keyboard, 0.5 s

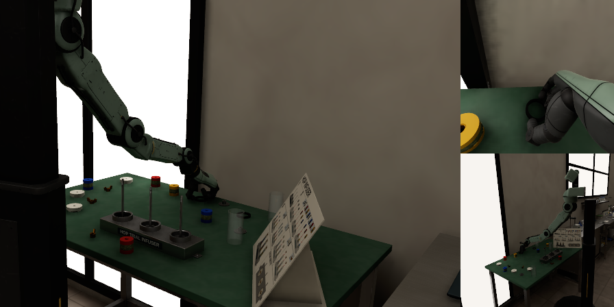R -86 653 1964, -13 94 32, 92 0 40, 36, tips 21 19 136, 20 94 137, 8 52 90, -13 48 79. Base. Camera 660, 1 23 97, 100 -5 0

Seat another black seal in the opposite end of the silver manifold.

> f5 x7 thumb 2 6 -7 index 2 -6 -7
